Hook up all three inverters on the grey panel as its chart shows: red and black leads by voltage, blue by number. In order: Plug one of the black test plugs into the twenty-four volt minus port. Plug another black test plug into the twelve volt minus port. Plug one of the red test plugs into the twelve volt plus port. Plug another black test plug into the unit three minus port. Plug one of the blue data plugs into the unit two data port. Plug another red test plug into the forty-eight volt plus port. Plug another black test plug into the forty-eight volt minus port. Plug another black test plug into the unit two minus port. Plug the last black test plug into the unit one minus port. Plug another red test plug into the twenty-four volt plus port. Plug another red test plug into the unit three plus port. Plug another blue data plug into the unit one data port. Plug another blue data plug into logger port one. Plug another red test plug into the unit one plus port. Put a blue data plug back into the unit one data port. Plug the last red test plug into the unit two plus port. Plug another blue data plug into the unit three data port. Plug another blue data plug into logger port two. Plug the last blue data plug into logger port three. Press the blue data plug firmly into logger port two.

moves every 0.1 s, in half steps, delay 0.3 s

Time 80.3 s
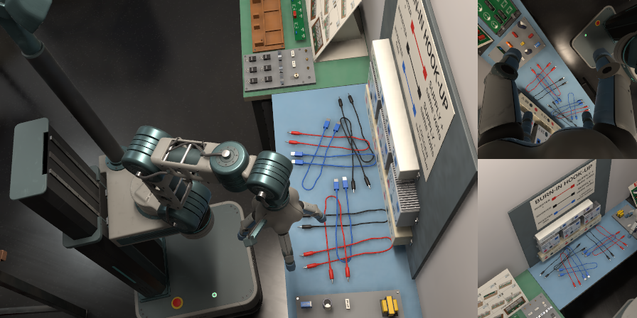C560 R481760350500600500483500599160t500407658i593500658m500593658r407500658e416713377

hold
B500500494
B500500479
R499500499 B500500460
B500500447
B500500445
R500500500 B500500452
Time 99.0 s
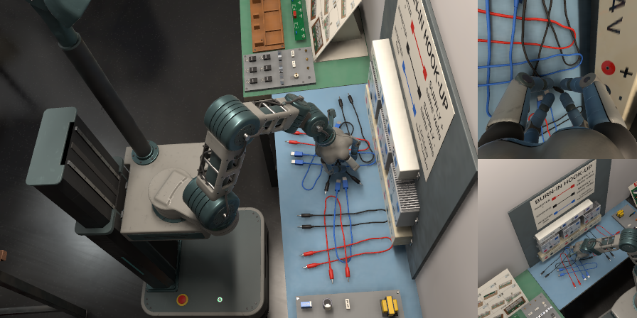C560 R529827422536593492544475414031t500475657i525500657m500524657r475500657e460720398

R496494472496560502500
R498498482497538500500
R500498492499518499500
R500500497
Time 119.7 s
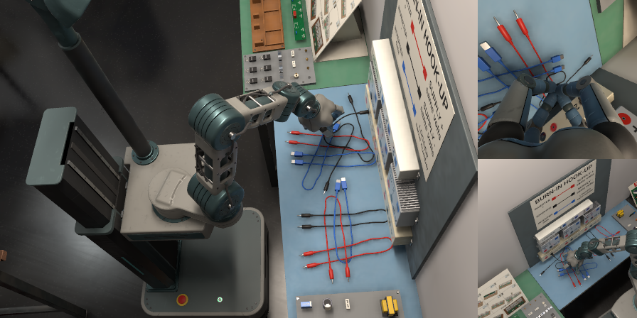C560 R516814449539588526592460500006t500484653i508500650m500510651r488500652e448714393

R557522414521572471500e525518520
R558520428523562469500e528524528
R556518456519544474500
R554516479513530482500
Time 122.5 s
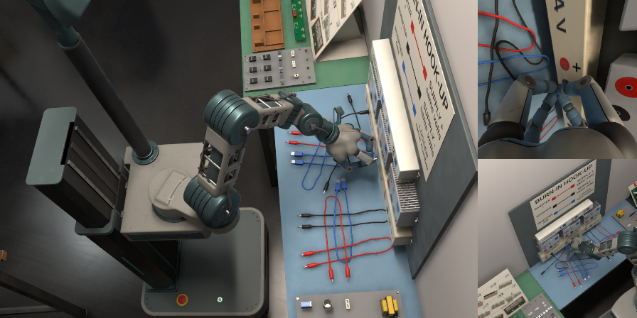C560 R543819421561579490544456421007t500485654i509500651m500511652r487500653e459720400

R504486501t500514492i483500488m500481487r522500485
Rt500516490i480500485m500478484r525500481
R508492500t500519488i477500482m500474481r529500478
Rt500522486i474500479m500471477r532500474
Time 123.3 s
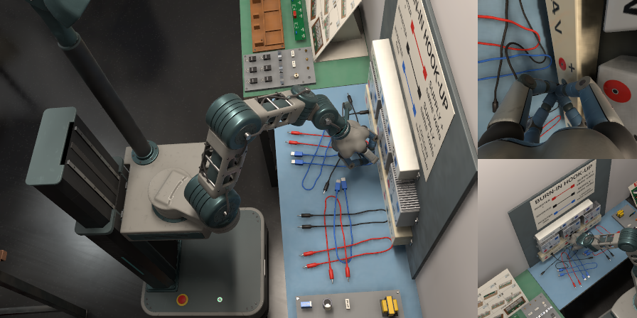C560 R543817422551586492550464421006t500485654i507500650m500510651r488500653e460720398

R507496501499500489500
R507496501499500489500
R507496501499502489500
hold
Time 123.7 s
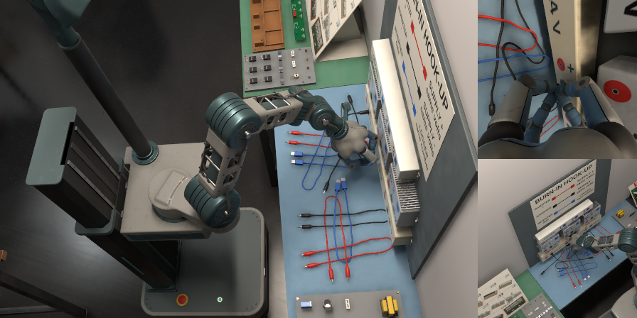C560 R543817422555583491548460422006t500485654i507500650m500510651r488500653e460720399

hold
R506498500
R508498500
hold
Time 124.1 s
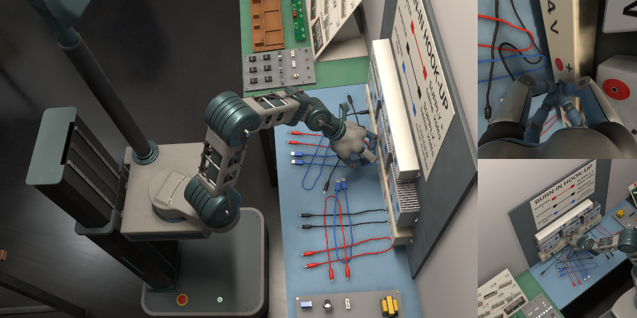C560 R544817422558581490545458422006t500485654i507500650m500510651r488500653e459720400

R509496502t500521486i475500479m500472478
Rt500515491i483500487m500480486r523500483
Rt500502499i501500500m500498499r505500497
R506498503t500492504i515500507m500512506r490500504
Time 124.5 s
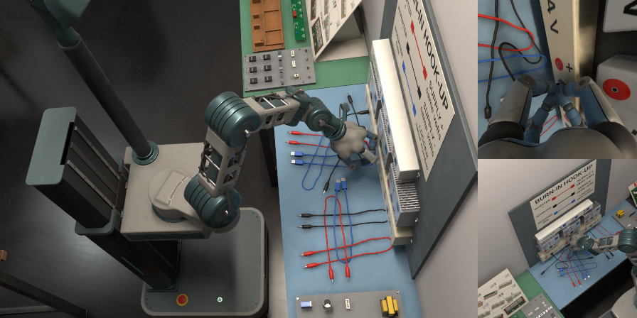C560 R544817421558581490546458422005t500485653i507500650m500510651r488500653e459720400

R504500501501498493500t500490505i518500508m500513506r488500505
R493506502500494476500t500490504i519500507r486500505
R482512499499490456500t500493502i517500505r489500504
R474516498499486442500t500499500i516500505r496500501
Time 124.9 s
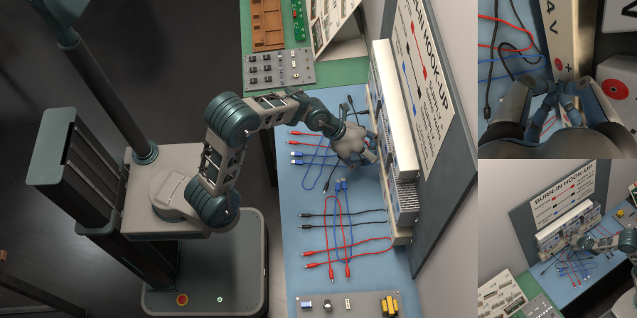C560 R544817422560579491545457422019t500480656i514500654m500518656r483500655e459720399

R473518497497486438500t500501500i512500503r501500500
R475518501497484438500t500502499i501500500r503500499
R478516507496484439500i494500498
R478518507495488444500t500501500i492500498
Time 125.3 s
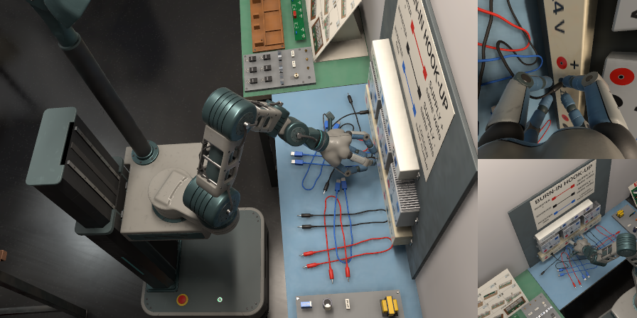C560 R540819421585553496533442426029t500475658i530500660m500523658r474500658e458725410

R483514506497492462500
R492506503498496482500t500504500i494500499m500495500r505500500
R500500500t500505500i494500500
R503500500t500505500i495500500m500495500r505500500
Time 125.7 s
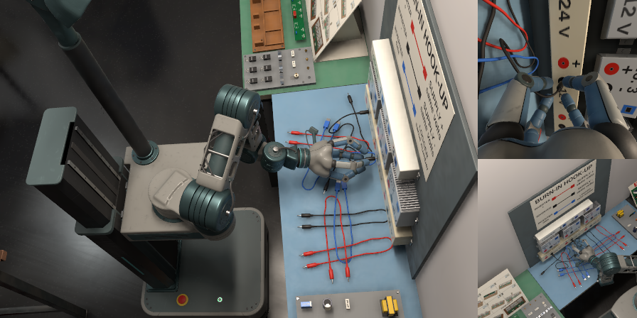C560 R537822422598520503516431429028t500476658i525500658m500523658r476500658e457753429

R503498500t500505500i495500500m500495500r506500500
R503498500t500505500i494500500m500495500r505500500
Rt500505500i494500500m500495500r505500500
Rt500505500i495500500m500494500r506500500
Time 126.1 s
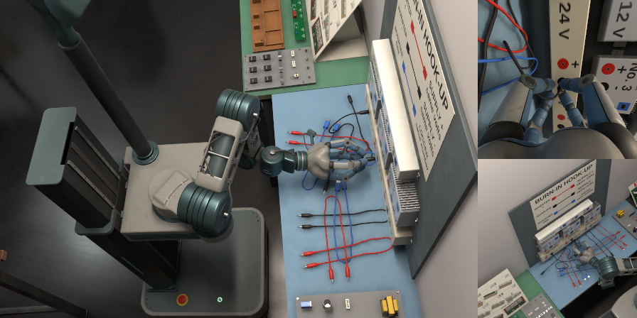C560 R537822422598518503515430430017t500482658i519500658m500518658r482500658e457755430

R503498500t500505500i494500500m500494500r506500500e476490449
Rt500505500i494500500m500499500r506500500e479490449
Rt500506499i494500499r506500499
R504502504t500502499i497500499m500497499r503500499
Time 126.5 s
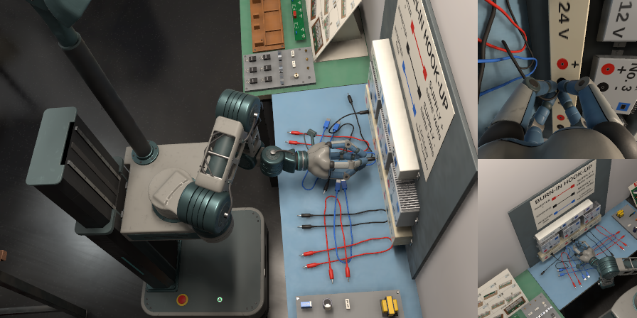C560 R538822422598518503514430430006t500488658i513500658m500513658r488500658e455754426

R510500501t500512493i481500489m500480489r519500488
R515498498t500523485i466500475m500463475r535500474
R520502499t500531477i456500460m500454460r545500459e509498484
R523502499t500530477e511498483
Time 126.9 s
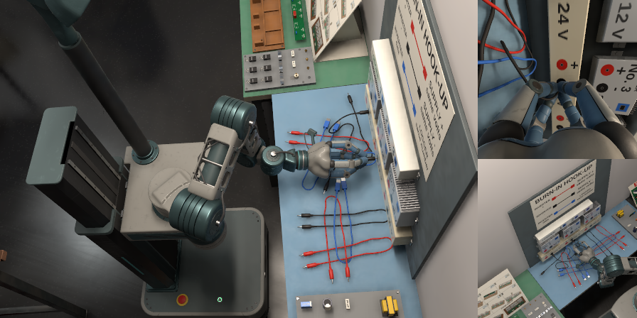C560 R538821422598517503514430430002t500491657i510500658m500512658r490500658e455753423

R523502499r544500460e512498487
R518504501
Ri458500462
hold
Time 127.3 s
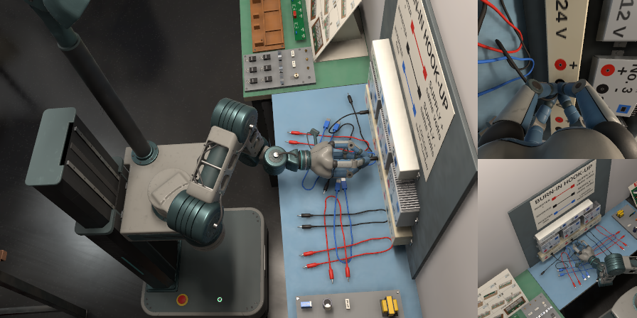C560 R540821422598517503514430430000t500492656i508500657m500510657r491500658e455753421

hold
R510502501
R503502500t500528478m500456461r543500461
R500502500t500519486i469500475m500467474r533500474
R497502500t500500496i493500492m500491492r508500491
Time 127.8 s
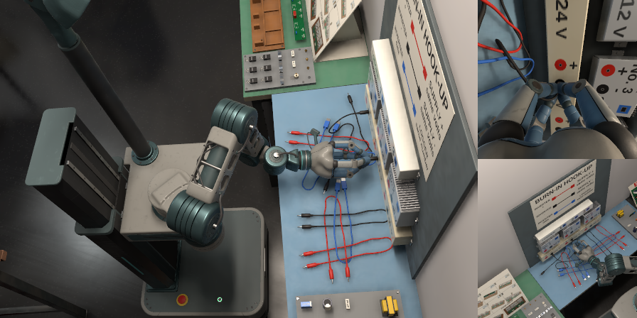C560 R540821422599517503514430430000t500492656i508500657m500510657r491500658e455753421

R494500500t500487500i512500499m500510499r489500499
R489498501500500503500t500492502i508500501m500506501r493500501
R480488501499500516500t500482503i518500502m500516501r482500501
R477480498501500528500t500485502i512500502m500512501r488500501
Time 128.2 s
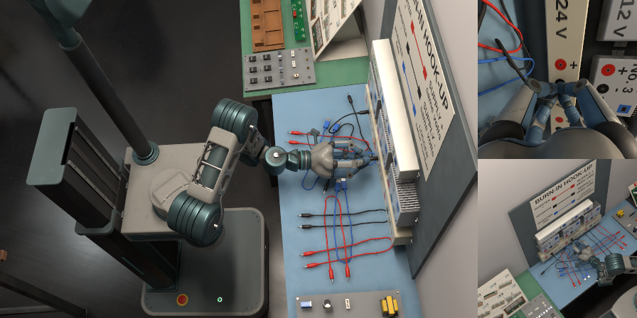C560 R540821422598517503514430430004t500489655i511500655m500512656r489500656e455753421

R477478498504502525500t500492500m500508500r492500500
R474480496505504515500t500499500i502500500
R467478486511508515500
R456474471518514522500t500502500
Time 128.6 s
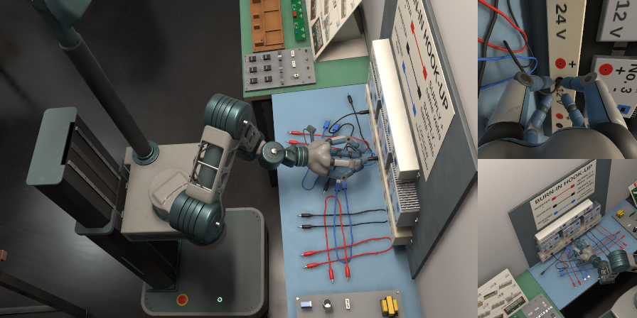C560 R535818422595530503523434429035t500471658i526500658m500526657r474500657e451739415

R449472443528522531500
R447476419534532539500e440418361
R450484398537542545500e431436350
R454490385538548548500e431454362
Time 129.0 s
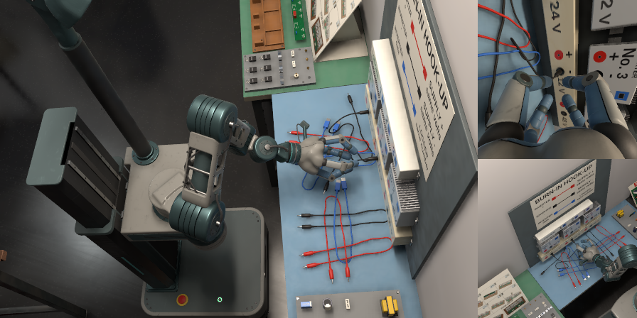C560 R526813416590544499525447419033t500474658i526500657m500526657r474500657e443725402

R462498379536554549500
R469504374533560547500
R480514374526566543500
R491524373520570543500
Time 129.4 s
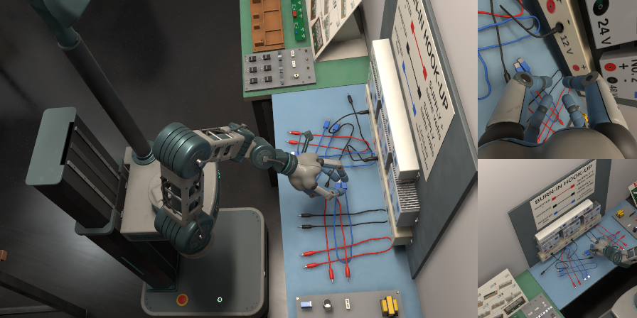C560 R516812392568572488508476403033t500474658i526500657m500526657r474500657e430715375

R504536374513574542500
R510542376506574538500
R512542392500568530500
R510536409495558523500
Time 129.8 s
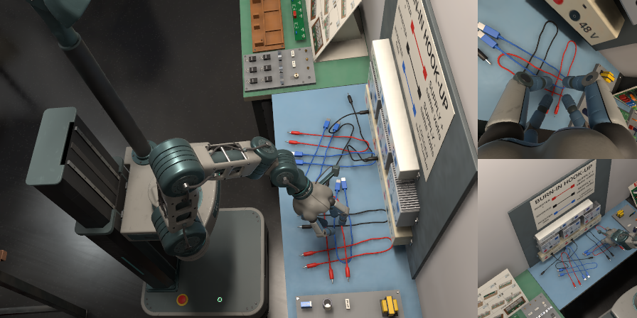C560 R512818366534591475465488407033t500474658i526500657m500526657r474500657e435716369

R507524433494542516500
R505516459493526510500
R502508480495512506500
R501502493496504502500
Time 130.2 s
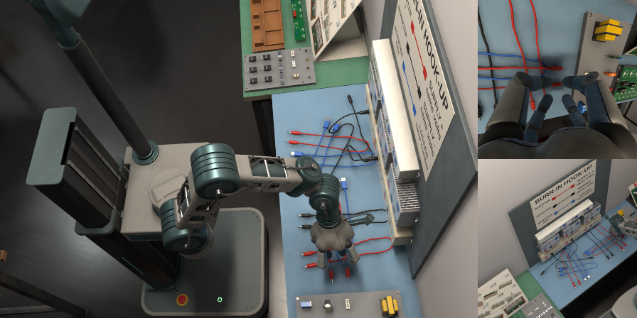C560 R513825346504594466433478429033t500474658i526500657m500526657r474500657e453723368

hold
hold
hold
R514514502490500499500
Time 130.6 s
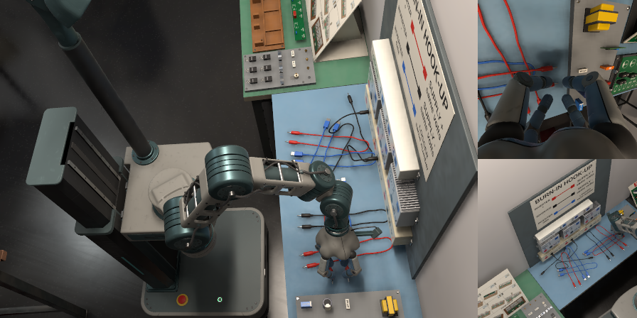C560 R514826344500593464430474434033t500474658i526500657m500526657r474500657e457724369

R527532503482498499500
R534546507476498500500
R531550504477498498500
R520544502484498499500
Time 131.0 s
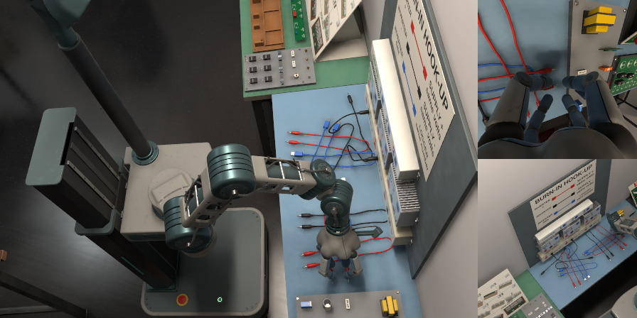C560 R515828343500592460429472435033t500474658i526500657m500526657r474500657e458725370

R507534501
R500518500
Rt500501501i497500500m500497500r502500501
Rt500507497i486500494m500487495r510500496
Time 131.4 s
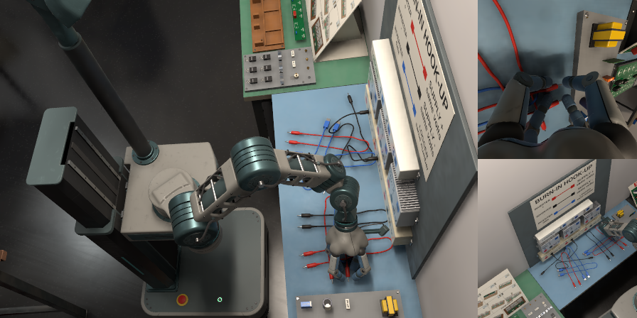C560 R521837344501586448430464438031t500476657i526500657m500526657r475500657e471733378

Rt500515492i473500486m500474486r523500488
Rt500519490i469500481m500469481r528500483
Rt500511495i484500491m500484491r518500490
Rt500509496i492500496m500492496r515500492
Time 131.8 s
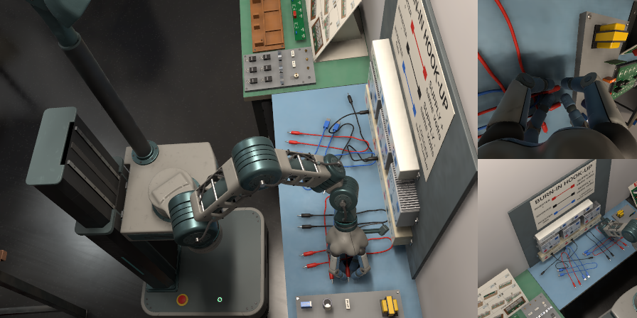C560 R521838344501586449430464438013t500482654i514500653m500515653r483500654e471734378

R501502499t500507497i495500497m500494497r512500494
Ri494500497
R500504500t500509496i491500495m500491495r515500492
Rt500512494i487500492m500487492r520500488
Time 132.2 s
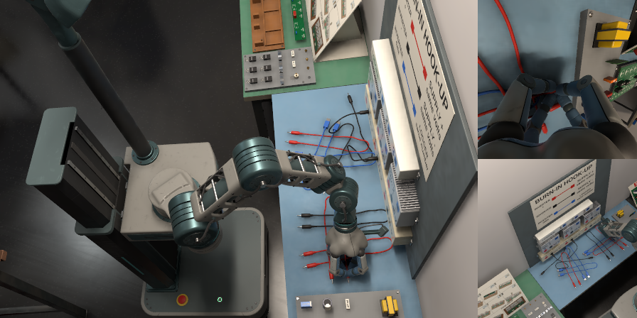C560 R520839344501586449430464438008t500484654i509500651m500510651r484500654e471734378

Rt500514492i483500489m500483489r524500485
R500502500t500517490i480500485m500479485r528500481
R500498500t500520488i477500482m500476482r531500478
R501492499t500522486i474500478m500473478r534500474
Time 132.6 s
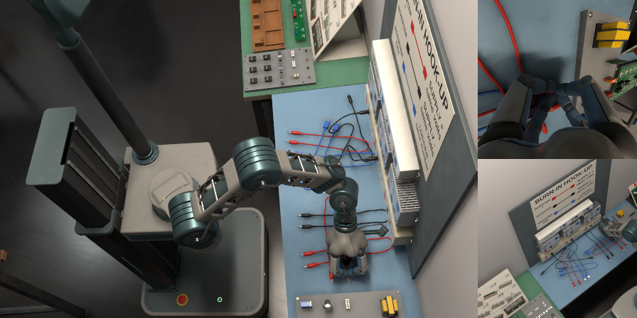C560 R521839344501586448430464438007t500484654i509500651m500510651r484500654e471734378

R501486499t500518490i479500485m500479485r528500481
R500476500t500512493i486500491m500486491r520500487
R499466501t500507497i494500497m500494496r513500493
R500464500t500507497i495500497m500494497r512500494
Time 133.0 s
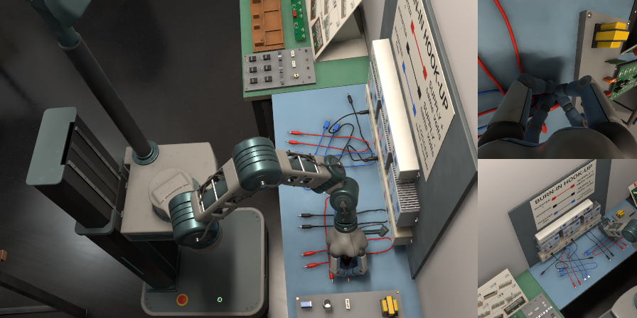C560 R521837344501586449430464438006t500484654i508500650m500509650r485500653e471733377

R500470500
R500484500
hold
hold
